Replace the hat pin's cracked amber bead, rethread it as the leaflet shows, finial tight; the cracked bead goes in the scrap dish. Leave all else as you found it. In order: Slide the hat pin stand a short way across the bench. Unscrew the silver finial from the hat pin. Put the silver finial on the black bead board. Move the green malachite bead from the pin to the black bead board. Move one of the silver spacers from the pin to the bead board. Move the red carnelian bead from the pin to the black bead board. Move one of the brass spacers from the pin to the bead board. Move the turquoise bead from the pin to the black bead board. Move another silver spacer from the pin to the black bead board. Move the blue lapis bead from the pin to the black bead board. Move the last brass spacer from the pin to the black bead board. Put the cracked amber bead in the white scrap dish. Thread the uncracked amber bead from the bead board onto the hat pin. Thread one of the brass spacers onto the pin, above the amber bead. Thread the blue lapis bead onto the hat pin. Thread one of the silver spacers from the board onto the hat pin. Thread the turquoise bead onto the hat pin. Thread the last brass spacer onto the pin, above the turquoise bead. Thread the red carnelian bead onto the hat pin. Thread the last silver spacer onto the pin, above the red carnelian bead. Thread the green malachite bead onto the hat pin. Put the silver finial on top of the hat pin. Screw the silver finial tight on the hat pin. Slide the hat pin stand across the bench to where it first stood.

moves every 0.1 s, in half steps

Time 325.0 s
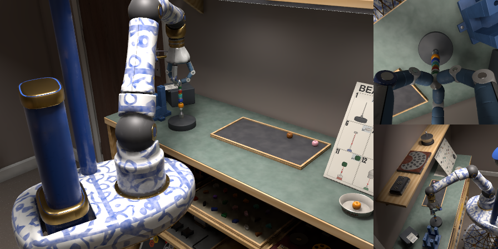C525 R485628625500600500530500595011t500487631i512503632m490510631e469547547

R504498498500526500500
R500500500500500500500
hold
R502500498i480499487m510483487
hold
hold
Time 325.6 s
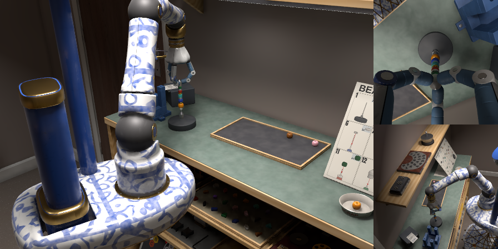C525 R485628625500600500533500595010t500487631i512504632m490510631e469547547

Rt501510493i481497487m511484487
R502500498500498500500t500505497i491498495m506493495
R502500498500496500500t500499500i499500500m501500500
R502500498500496500500i500501500m499500500
Rt500499500i500501500m498500500
Rt500498499i501502499
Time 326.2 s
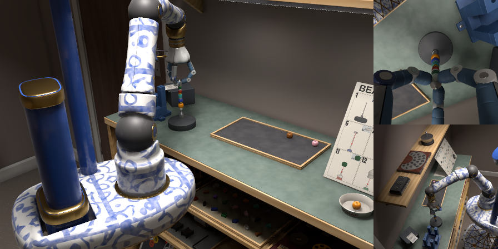C525 R485628625500600500530500595014t500485632i514504632m489511632e469547547

R500500500500494500500t500497500i502502500m497501500
R500500500500466500500t500490501i508507500m490503500
R500500500500434500500t500486501i514511500m485505500
R500500500500418500500t500484505i515511505m483507506
R500498500500414500500t500486510i515510511m484507512
